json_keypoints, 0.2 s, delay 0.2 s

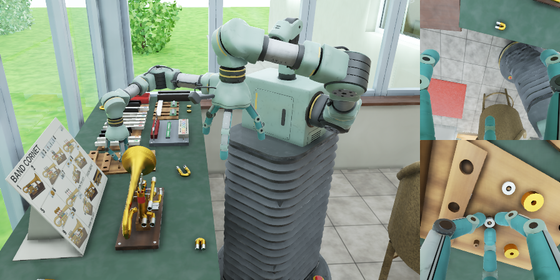R 423 -521 29, 0 0 -100, -73 69 0, 17, tips 0 -16 147, 15 8 147, -14 8 147. L 516 152 361, 0 0 -100, 0 -100 0, 142, tips 0 82 147, 71 -41 147, -71 -41 147. Base. Camera 1134 663 735, -66 -62 -43, -69 73 0
{"right": {"points": [423.3, -520.9, 149.1, 436.3, -533.2, 29.1, 409.6, -507.9, 29.2], "thumb": [0.0, -15.8, 146.6], "index": [14.6, 8.3, 146.5], "middle": [-14.3, 8.4, 146.8]}, "left": {"points": [516.5, 151.5, 480.9, 516.4, 70.5, 360.9, 516.4, 232.6, 361.0], "thumb": [0.0, 82.0, 146.6], "index": [71.1, -41.0, 146.5], "middle": [-71.1, -41.0, 146.5]}, "base": [0.0, 0.0, 0.000]}

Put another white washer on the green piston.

{"right": {"points": [423.5, -520.8, 145.1, 430.6, -527.3, 25.0, 416.1, -513.6, 25.1], "thumb": [0.0, -11.4, 145.4], "index": [10.2, 5.5, 144.9], "middle": [-8.4, 5.3, 145.4]}, "left": {"points": [516.5, 151.6, 481.0, 516.3, 70.6, 361.0, 516.3, 232.7, 361.1]}, "base": [0.1, 0.0, 0.000]}
